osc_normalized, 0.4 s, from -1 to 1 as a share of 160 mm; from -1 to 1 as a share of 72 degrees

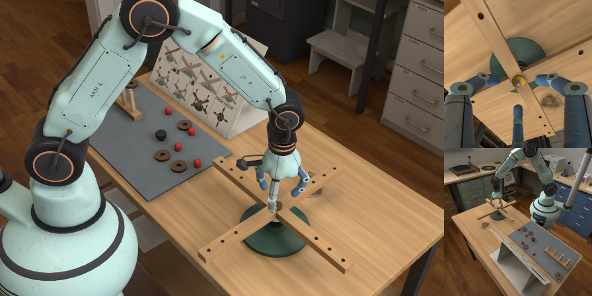R 294 -370 125, -1 0 -100, 96 29 -1, 67, tips 0 -42 143, 36 21 143, -36 21 143. Base. Camera -504 -771 1039, 62 44 -65, 57 -82 -1

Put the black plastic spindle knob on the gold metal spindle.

[0.000, 0.000, 0.000, 0.000, 0.000, 0.000, -1.00, 0.000, -0.142, -0.006, 0.116, 0.064, -0.014, -0.115, 0.064, -0.015, 0.000, 0.000, 0.000]
